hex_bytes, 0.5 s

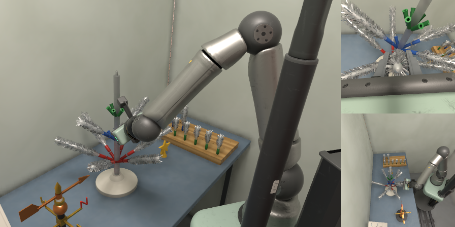R -122 496 848, -40 50 77, 71 -36 61, 31. Base. Camera 787, 4 45 89, 100 -8 0

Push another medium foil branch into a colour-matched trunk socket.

8038007FA8107FA80978B800800800
